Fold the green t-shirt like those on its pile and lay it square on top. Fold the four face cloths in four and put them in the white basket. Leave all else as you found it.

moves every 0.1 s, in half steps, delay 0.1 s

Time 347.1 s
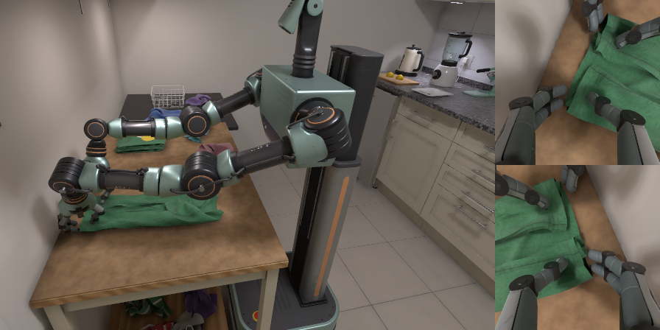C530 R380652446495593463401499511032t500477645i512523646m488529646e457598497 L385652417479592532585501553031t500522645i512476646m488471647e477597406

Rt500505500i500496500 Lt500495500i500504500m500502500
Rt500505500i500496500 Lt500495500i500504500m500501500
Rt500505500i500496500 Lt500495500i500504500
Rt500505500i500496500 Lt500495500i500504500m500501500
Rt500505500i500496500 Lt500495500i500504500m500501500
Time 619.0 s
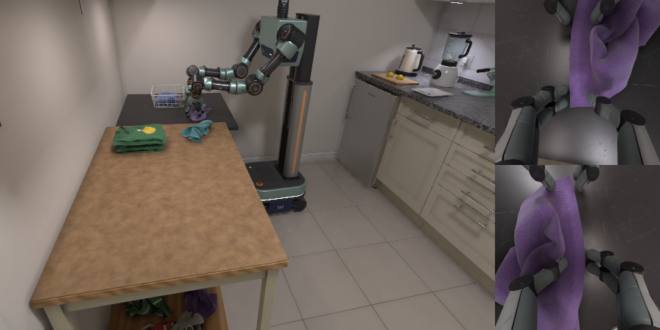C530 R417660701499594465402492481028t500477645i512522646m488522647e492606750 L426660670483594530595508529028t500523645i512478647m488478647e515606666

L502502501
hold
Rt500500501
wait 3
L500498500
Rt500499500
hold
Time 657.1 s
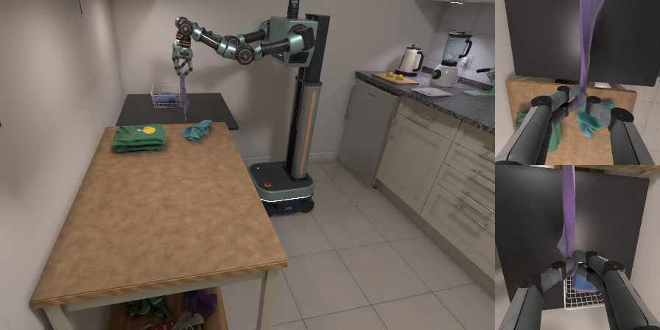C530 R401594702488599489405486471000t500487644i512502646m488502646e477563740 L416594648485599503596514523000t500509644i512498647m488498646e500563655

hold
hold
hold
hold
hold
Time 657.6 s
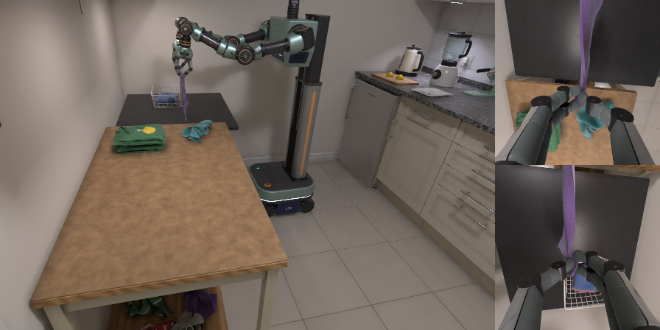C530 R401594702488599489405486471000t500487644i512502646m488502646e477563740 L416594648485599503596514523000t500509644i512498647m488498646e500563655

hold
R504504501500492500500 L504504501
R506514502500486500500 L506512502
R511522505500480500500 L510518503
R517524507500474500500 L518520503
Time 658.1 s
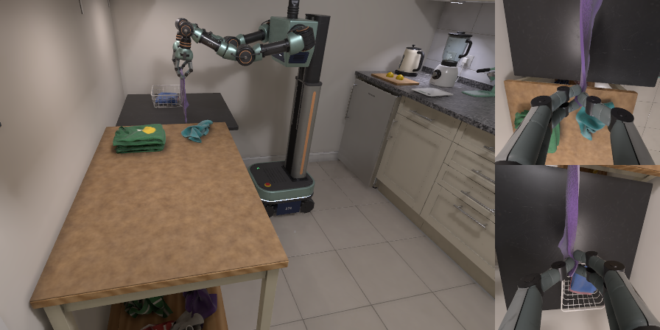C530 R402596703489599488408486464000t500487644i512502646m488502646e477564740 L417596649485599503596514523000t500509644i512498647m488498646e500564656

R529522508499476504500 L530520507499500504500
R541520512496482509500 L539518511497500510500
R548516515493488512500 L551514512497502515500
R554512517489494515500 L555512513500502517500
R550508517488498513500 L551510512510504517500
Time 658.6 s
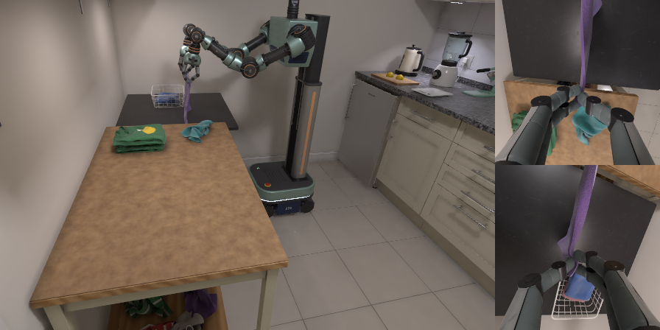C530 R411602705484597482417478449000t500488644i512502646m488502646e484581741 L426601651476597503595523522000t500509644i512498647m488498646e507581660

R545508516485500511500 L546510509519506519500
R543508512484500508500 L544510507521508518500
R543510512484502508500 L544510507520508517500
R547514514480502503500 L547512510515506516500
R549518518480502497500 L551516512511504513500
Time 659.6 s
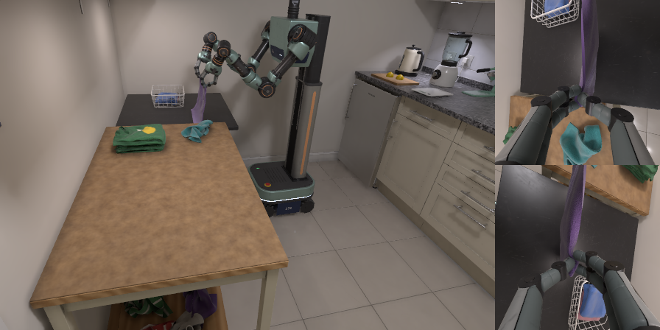C530 R431608711476588459418459460000t500488644i512502646m488502646e505606750 L446607656454586524589541521000t500508644i512498647m488498646e531608661

hold
R502496501498500499500
hold
hold
hold
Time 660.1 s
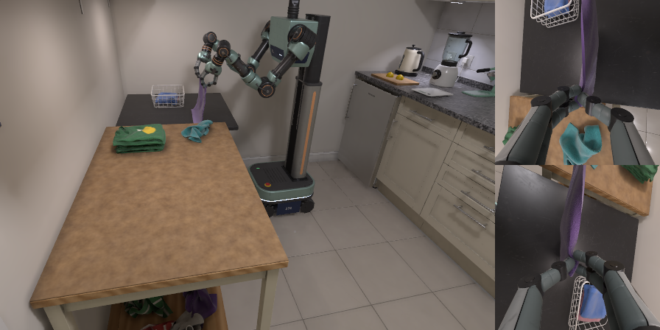C530 R431608711477588458418459460000t500488644i512502646m488502646e505606750 L446607656455586524589541521000t500508644i512498647m488498646e531607661

hold
hold
hold
hold
hold
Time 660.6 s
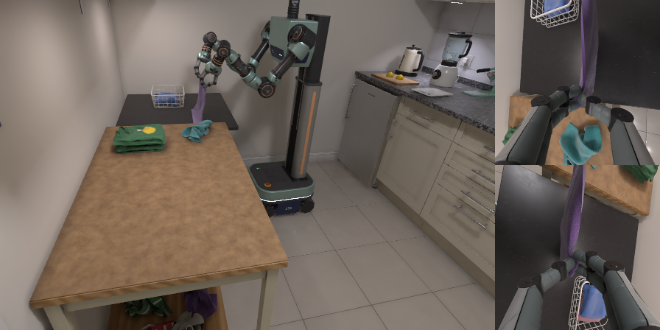C530 R431608711477588458418459460000t500488644i512502646m488502646e505606750 L446607656455586525589541521000t500508644i512498647m488498646e531607661

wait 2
R510504503500500497500 L509506501501500498500
R519512504498500496500 L516514505504500498500
R527520507496502492500 L527522507506502495500
R531526508493504490500 L533526509506504495500
R533530509493504490500 L533530509508502496500
R535532510494502488500 L533534509509502494500
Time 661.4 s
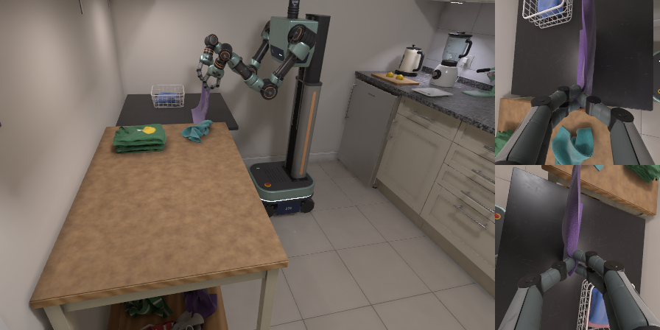C530 R436613712481588456415463463000t500488644i512502646m488502646e509609753 L451612658458586528590537521000t500508644i512498647m488498646e536610660

R533532509497502488500 L533534509506502492500
R531532508498504489500 L531534508503500490500
R529532508500504490500 L530534507503500490500
R529532508500504490500 L529534508503500490500
R529536508501504488500 L529536508503500490500
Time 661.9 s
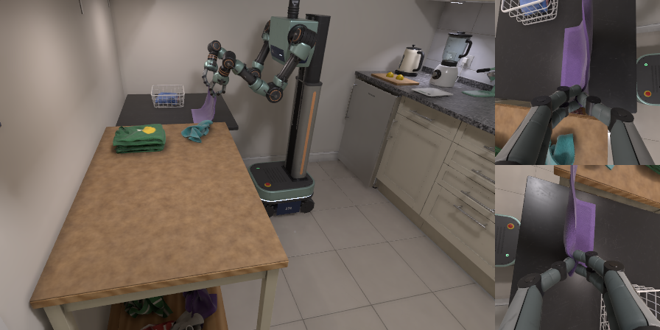C530 R444622715489588454410471467000t500488644i512502646m488502646e516614757 L459622660465587533593529523000t500508644i512498647m488498646e543615661

R527536507501504488500 L527538507503500490500
R525538506504504488500 L525538506504500488500
R522538507505502486500 L522538507502500487500
R518530506504502488500 L516532505501500488500
R512520504503502492500 L512522504501500491500
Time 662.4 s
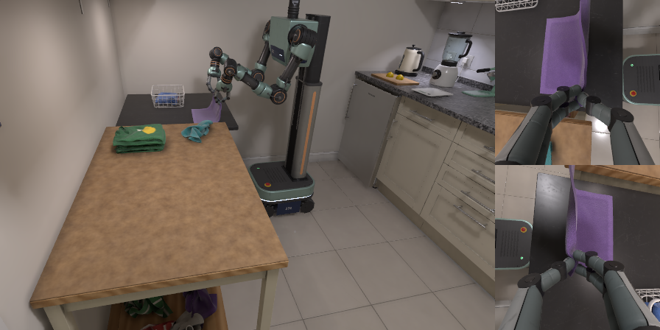C530 R451633716498590456406483469000t500488644i512501646m488502646e521617759 L466633662475590536596518523000t500508644i512498647m488498646e549617662

R508512503 L509510501
hold
hold
hold
hold
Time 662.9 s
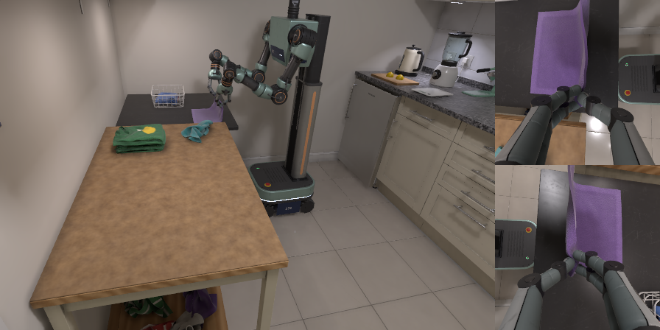C530 R453636717501590457406486470000t500488644i512501646m488502646e522617760 L468636663478591536596514524000t500508644i512498647m488498646e550617662

hold
hold
R496498499501500498500 L493500500501502498500
R490500497505502496500 L482500497501504496500
R481504496508506496500 L471504496498504493500
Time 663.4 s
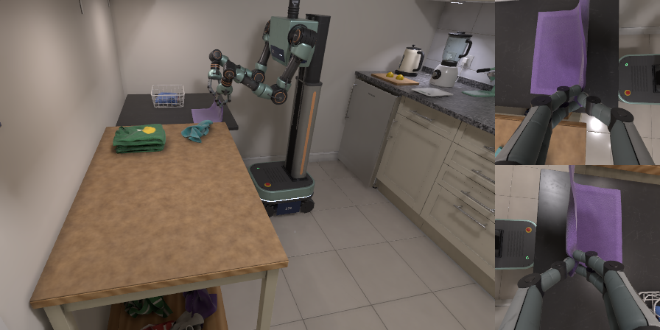C530 R452636717501591457406487470000t500488644i512501646m488502646e522617759 L467636663479591537596513523000t500508644i512498647m488498646e549617662

R474506496511506495500 L464506496496504492500
R471510496514506495500 L461508496496504492500
R469510495515504493500 L462510497494504491500
R468514496518502493500 L464514498489502487500
R467518498522502494500 L466516500487500488500
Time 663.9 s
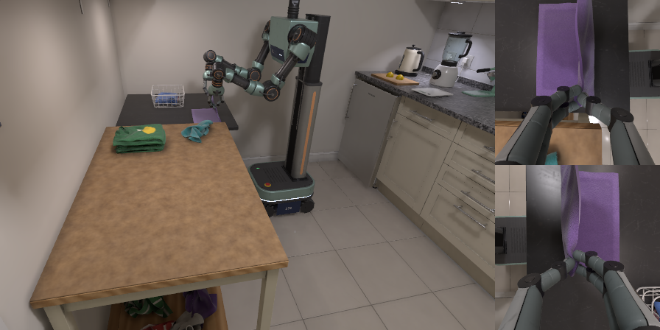C530 R445639716504595468404495473000t500488644i512501646m488502646e514612755 L457639661488593534598506519000t500508644i512498647m488498646e537611660

R468520496525500493500 L466520500484500488500
R471520496522500494500 L467522501484500488500
R472522497518500496500 L470522500485500489500
R472524497514500501500 L470522500486500492500
R474524498510500503500 L471524499485500494500
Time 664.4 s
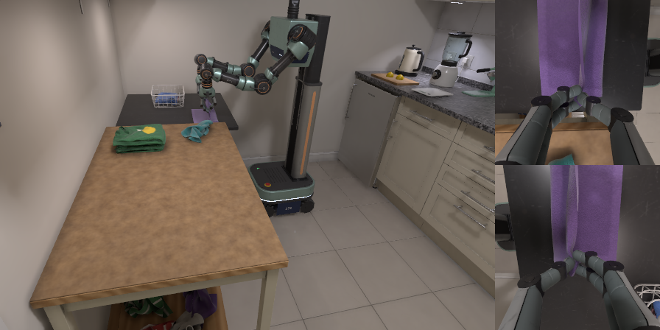C530 R436645715511599487404507474000t500488644i512501646m488502646e503604748 L448645661500598521598496518000t500508644i512498647m488498646e525603663

R477526498508500503500 L473526500485500494500
R478528499506500502500 L476528500486500495500
R478530499504500501500 L477530498490500497500
R481532499503500502500 L480532497
R484532498500500503500 L482532497
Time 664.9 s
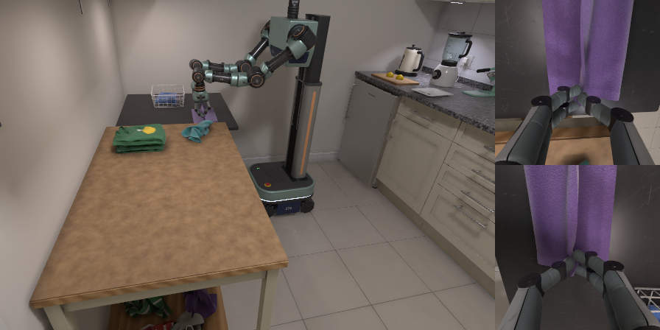C530 R429653715510599495404508474000t500488644i512501646m488502646e497599747 L440653660506599509598493519000t500508644i512498647m488498646e516594663

R490526497 L488526496
R493516500 L494518498
R499508502
R502500501 L503500500
hold
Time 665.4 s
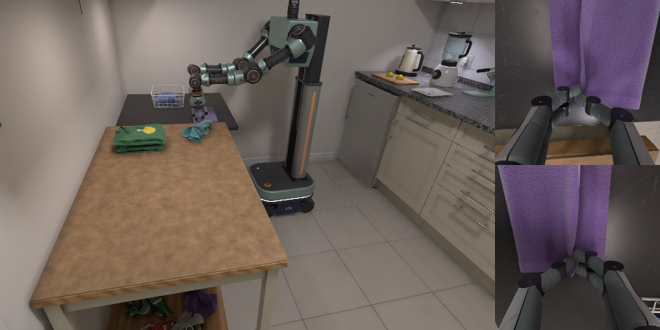C530 R425660714509599495404507474000t500488644i512501646m488502646e494597747 L436660660506599509598493519000t500508644i512498647m488498646e512588661

hold
hold
hold
L504496501
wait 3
R500496500 L501494498
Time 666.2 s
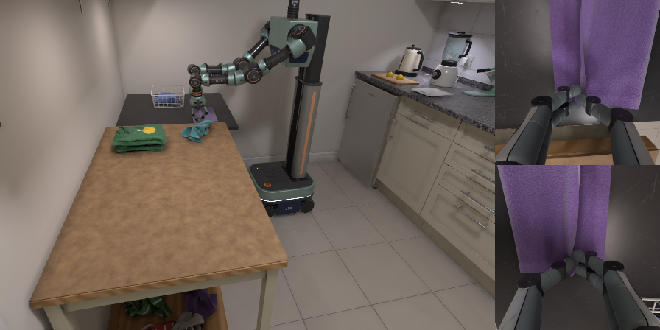C530 R426660714509599495404507474000t500488644i512501646m488502646e494597747 L436660660505599509598493519000t500508644i512498647m488498646e512589661

R496492499500500503500 L500490497499500502500
R491488499499500504500 L497488498498500503500
R490490500498500506500 L494490498498500506500
R487496501498500506500 L491496496498500506500
R488502499498500506500 L491502496498500506500
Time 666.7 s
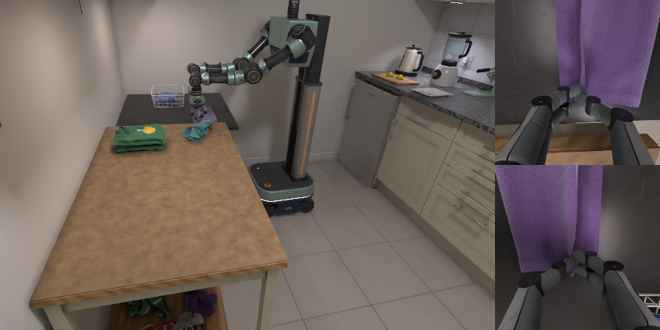C530 R423659714505600494404504474000t500488644i512501646m488502646e494596747 L435658659502600508598496519000t500508644i512498647m488498646e512589661

R491504499498500506500 L492504497498500506500
R496504499 L497504498
R500502500500500503500
R502498501
hold
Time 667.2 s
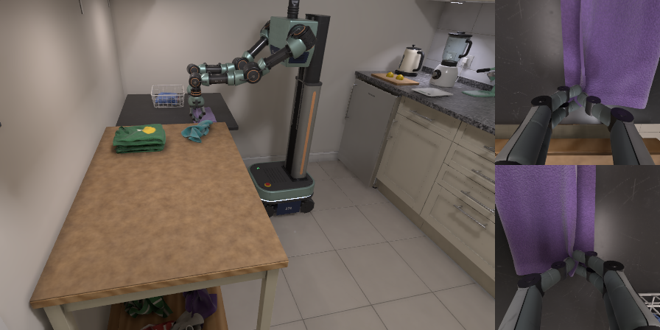C530 R421660713502600493403500474000t500488644i512501646m488502646e494596747 L433660658499600507598499519000t500508644i512498647m488498646e512588661

hold
Rt500523487i500482489 L500498500499500502500i500520488
R500496500499500502500t500517492i500490494m500490494 L498496499499500504500t500484491i500512492m500510494
R497494500498500506500t500503498i500506499m500505499 L496494499498500506500t500500498i500496497m500495499
R494494501500500507500t500493501i500517501m500516501 L494494498500500507500t500511501i500484500m500484501
R494494498499500509500t500491502i500518501m500517501 L494494498499502509500t500513502i500483500m500482501
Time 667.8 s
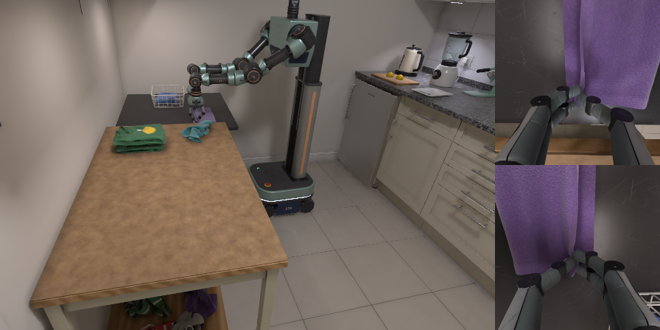C530 R420660713500600492403498474000t500488644i512502646m488503645e495597747 L432660658497600506598502519000t500508644i512497646m488497645e512589661

R494494498497500510500t500490502i500517501m500516501 L494494498497500510500t500514502i500484501m500483501
R496494499496500512500t500495501i500507500m500507500 L494494501498500513500t500506502i500493501m500493501
R494492498496500512500t500499500m500502500 L494494501498500513500t500501500m500499500
R494494498496500512500i500499500m500499500 L494494498498500513500i500501500m500502500
R492494497497500510500 L492492497497500510500
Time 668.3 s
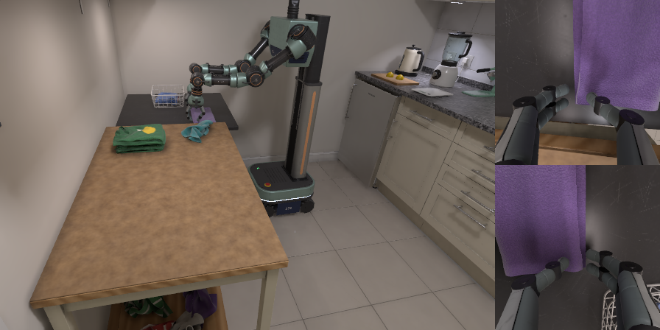C530 R418658713490599490404488474024t500479646i512520646m488520646e498600748 L429659658487599504597512519025t500522646i512480647m488479647e516594663

R494494498499500509500 L494494498499500509500
R496494499498500506500i500499500 L496494499
R498486499 L498486499500500503500
R497472500497500500500 L498472499
R500456500497500498500 L500458500503500500500
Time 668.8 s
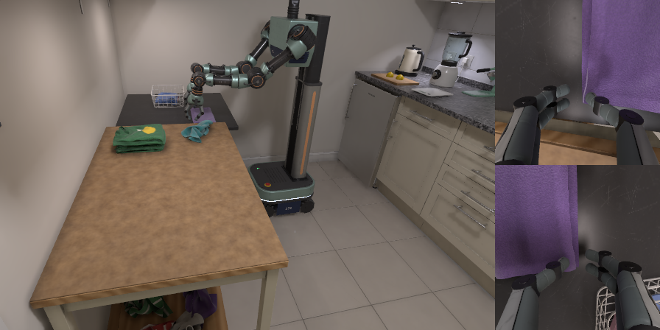C530 R416657712484598488405481475023t500479645i512519646m488519646e500601748 L427657657480598503596519519023t500520645i512481646m488481646e518596664

R503448502498500496500 L504446501504502498500
R510444503496498495500 L512442501505502496500
R518448503498498493500 L519448504506500495500
R519458504498500493500 L521458505506500495500
R516472505 L518472503
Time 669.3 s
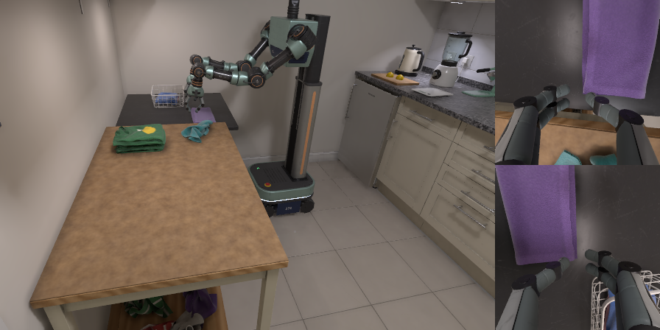C530 R417644712488598485405484474022t500479645i512519646m488519646e498600748 L428644657482598508597516519023t500520645i512481646m488481646e518595664

R511484505500500497500 L512484501
R506494502
hold
hold
hold
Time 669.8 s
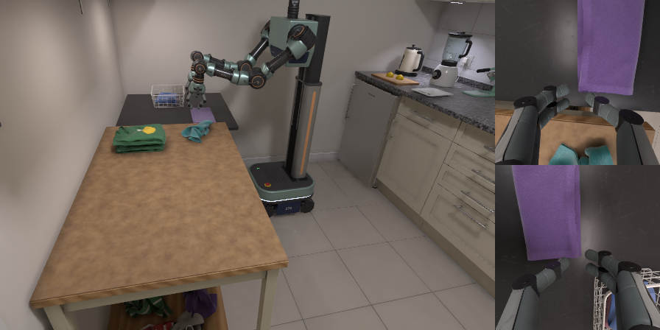C530 R419640713490598485404486474022t500479645i512519646m488519646e499601748 L431640658483598509597515519023t500520645i512481646m488481646e518596664

hold
R503498500502492501500t500496500i500504500m500504500 L506492495
R503500500502484501500 L509484487502500501500
R502500501502474501500i500504500 L515476479502498504500
R503502502500466503500 L520470473502496504500
R506502502502464504500 L524470471500496503500
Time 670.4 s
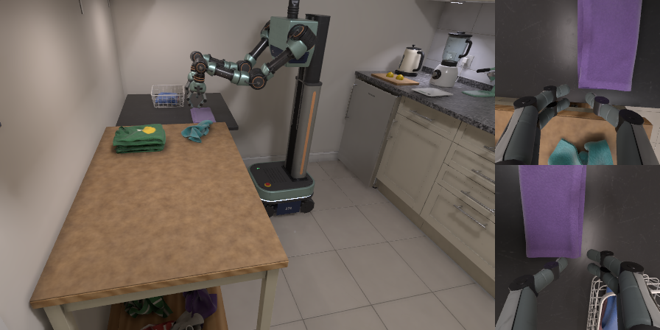C530 R419641713491598484408486463029t500476646i512522646m488523646e498600748 L432637655482598510597516519023t500520645i512481646m488481646e520597663

R506502502503464502500 L525470469499498504500
R506502502503464502500 L528478468501498506500
R505502504503464502500 L531484468502498504500
R506502502502464501500 L534490468502498501500
R506500502500464503500 L534490468
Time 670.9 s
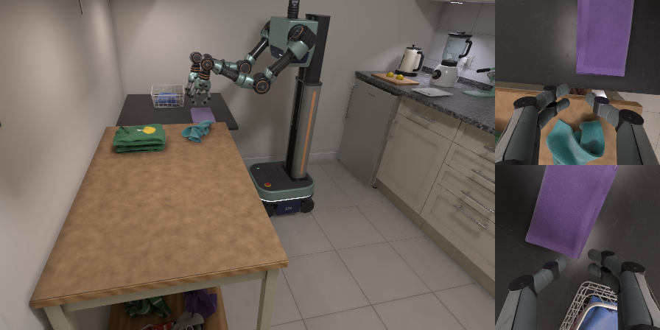C530 R420642714494599484426485434030t500476646i512523646m488523646e498600749 L439631647478597510596520522023t500520645i512481646m488481646e525602658

R508502503502464504500 L537492470500498503500
R509502504503466502500 L536490472
R509502501503464502500 L537492473
R508502503503464502500 L539494474500498500500
R509502504503466502500 L540494475502498501500
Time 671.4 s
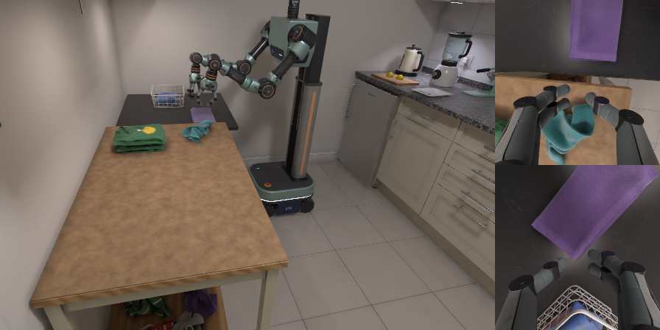C530 R422643714497599485454486413030t500476646i512523646m488523646e498600749 L448629638476597510595521523023t500520645i512481646m488481646e532607651

R509500504502464501500 L540494475
R512502504500464503500 L539494477
R512502504502466504500 L541496478500498503500
R514502505503464502500 L543496479
R514502505503464502500 L543496479
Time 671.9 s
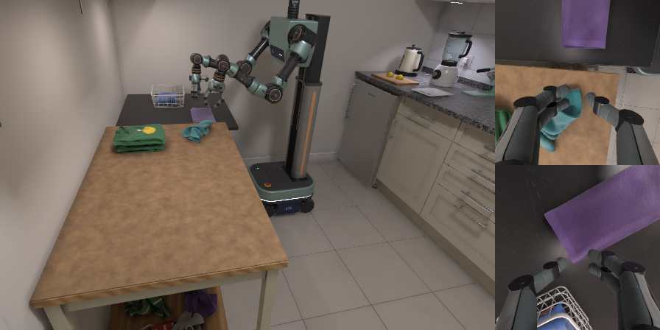C530 R424644715500599487486487402030t500475646i512523646m488523646e499601749 L459628631474596510594523525023t500520645i512481646m488481646e541611643

R514502505503464502500 L543496479
R514502505502466501500 L541498481502500501500
R512502504502472501500 L533498485
R509500504502480501500 L525498489
R505498504502490501500 L512498497
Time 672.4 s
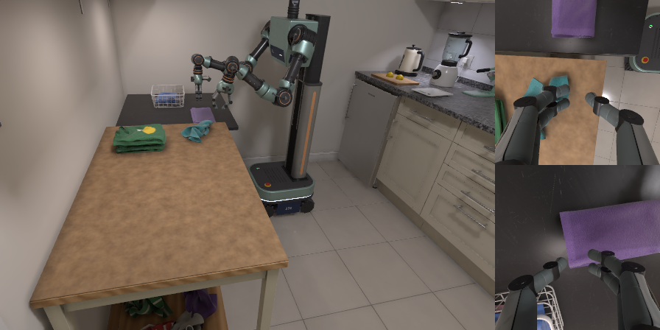C530 R428645716502599489518489402031t500475646i512523646m488523646e500602748 L470627626473596511594523525023t500520645i512481646m488481646e552613633

hold
L502498501
hold
hold
R502498504 B500500501
R499498509500502500500 B499500503
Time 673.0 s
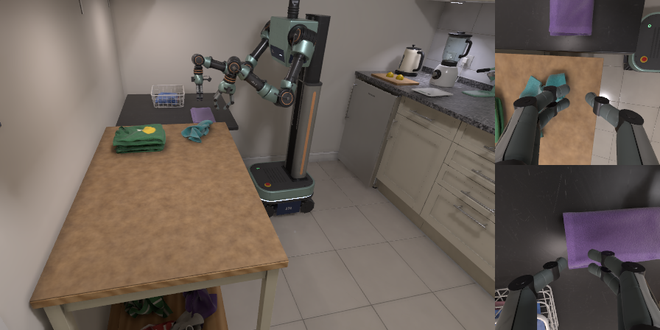C530 R428645716502600490523490403031t500475646i512523646m488523646e501602748 L471628625473596511594523525023t500520645i512481646m488481646e554613631

R498498513 B499501506
R499498519499504502500 B498501508
R498498523499504502500 B498501509
R496498526500504500500 B497501511
R495498531500506500500 B497501514
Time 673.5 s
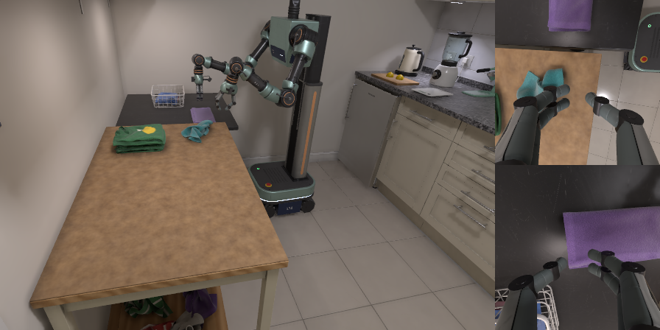C530 R428645717502599490522490403031t500475646i512523646m488523646e501603749 L474628622473596511593523528023t500520645i512481646m488481646e557613631

R492498534500506500500 B497501516
R493498537500506500500 B497502517
R492498541500508500500 B496502518
R493498544500508500500 B496502519
R493498547500508500500 B496502521
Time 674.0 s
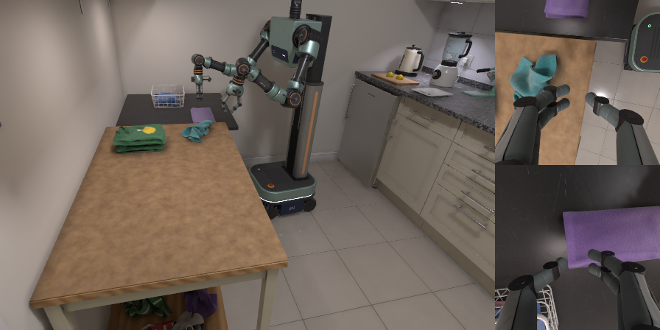C530 R428645716502599490522490403031t500475646i512523646m488523646e499605751 L482628616472596509591523533023t500520645i512481646m488481646e564613629

R492498549500510500500 B496502521
R491498550500510500500 B495502522
R489498552500508500500 B495502523
R489498552500508500500 B495502524
R491498553500510500500 B495502524
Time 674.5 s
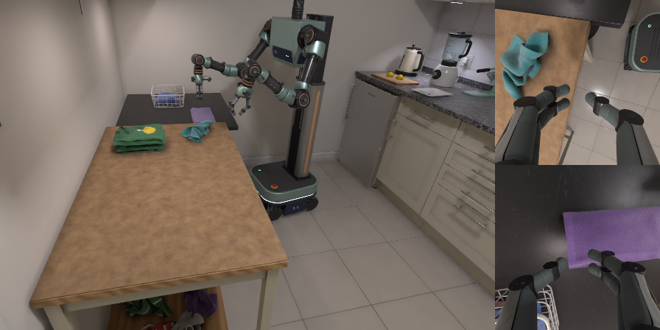C530 R428645717502599490522490403031t500475646i512523646m488523646e498606754 L495628608472596507588523541023t500520645i512481646m488481646e575613628

R489498552500510500500 B495502523
R491498550500508500500 B495502522
R491498550500508500500 B495502522
R492498549500510500500 B495502522
R491498546500508500500 B496502521
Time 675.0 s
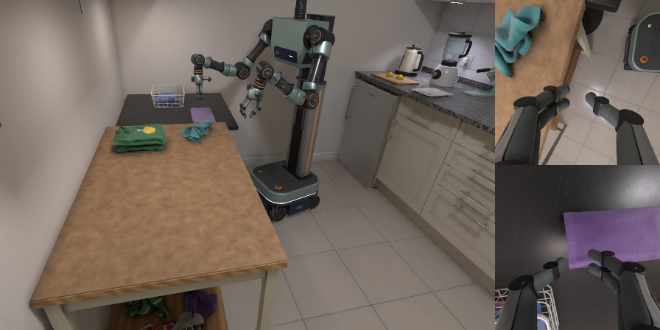C530 R428645717502599490523490403031t500475646i512523646m488523646e496607758 L508628601471596504584523549023t500520645i512481646m488481646e586613628

R490498545500508500500 B496502520
R490498540500508500500 B496502518
R493500537500506500500 B496502517
R495498534500506500500 B497501516
R495496531500506500500 B497501514
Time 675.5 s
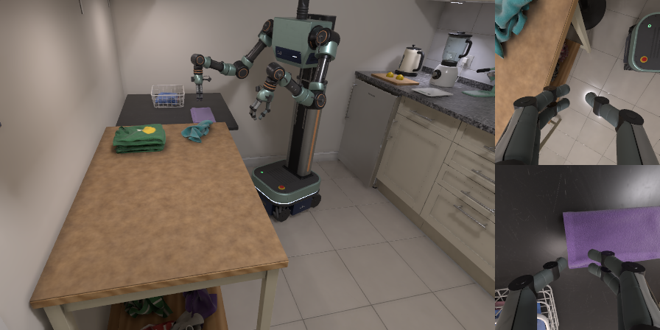C530 R428645716502599490523490403031t500475646i512523646m488523646e494606761 L520628595471596502580523555023t500520645i512481646m488481646e596613628

R496498526500504500500 B498501512
R496500522500504500500 B498501509
R498498516 B499501507
R499498512 B499501506
R500498507
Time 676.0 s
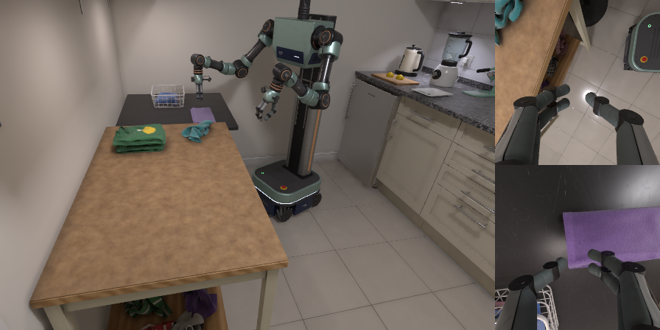C530 R428645716502599490523490403031t500475646i512523646m488523646e492605763 L527627593471596501578523558023t500520645i512481646m488481646e601613629

R502498504500502500500
R500498503
hold
hold
hold
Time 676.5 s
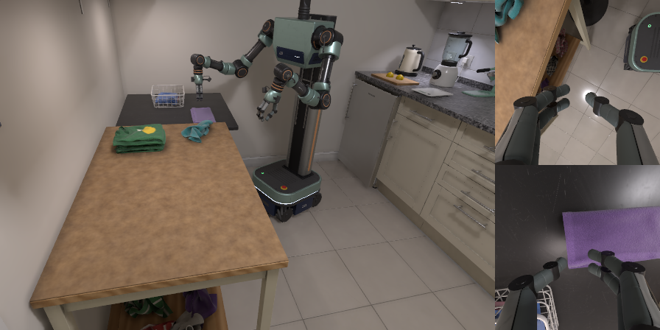C530 R428645716502599490522490403031t500475646i512523646m488523646e492605764 L527627592471596500578523558023t500520645i512481646m488481646e602613629

R502508501
R503520502
R505534504
R505542504502500501500
R506548502
R504546501
